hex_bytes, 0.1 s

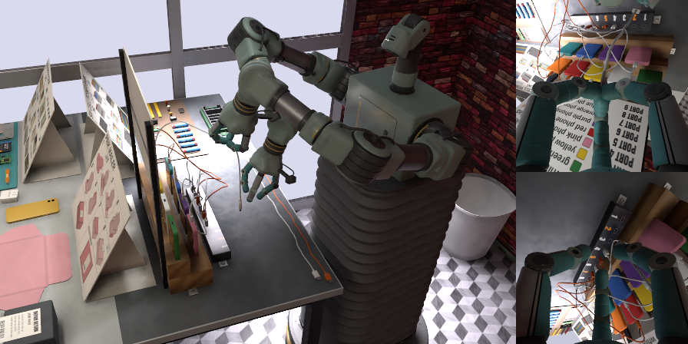R 11 919 1161, -34 94 -9, -90 -35 -24, 30, tips 0 -23 147, 20 11 146, -20 11 146. L -58 727 1121, -29 90 33, 64 44 -63, 0, tips 0 7 134, 7 -4 134, -6 -5 134. Base. Camera 1116, 2 59 81, 100 -3 0

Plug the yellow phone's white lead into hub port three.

81286783D7797F7806C91800800800800800800800800800800800800800800800FF1800800800800800800800800800800800800
